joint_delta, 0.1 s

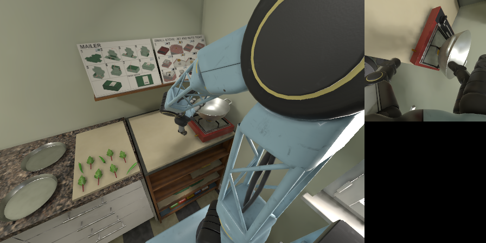R joints -34 -3 -33 134 -61 41 106, 557 -157 224, 36 -55 -75, 35 -67 66, 121, tips 0 -75 176, 30 124 157, 0 69 178, -30 125 157. Torso joints 471. Camera 16 165 724, 70 -35 -63, -45 -89 0

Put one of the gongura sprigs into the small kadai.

R486514519492562510502484t500507499i500500500m500489500r500501500
